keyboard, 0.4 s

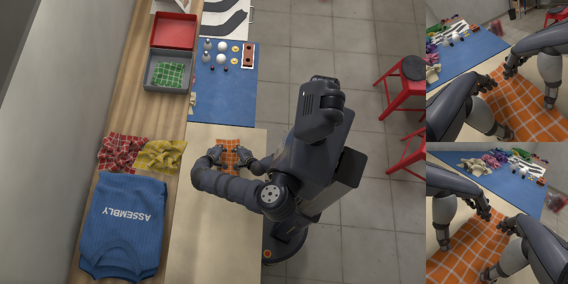R 141 1750 647, -32 95 1, -14 -6 99, 90, tips 15 -6 124, 21 99 126, 4 99 125, -12 100 122, -28 100 105. L 72 1750 651, 31 95 -2, -24 6 -97, 90, tips 15 6 124, 21 -99 125, 4 -99 125, -12 -100 122, -27 -97 106. Base. Camera 1784, 1 92 39, 100 -1 0

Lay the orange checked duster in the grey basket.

R> a1 f14 s1 x1 L> f15
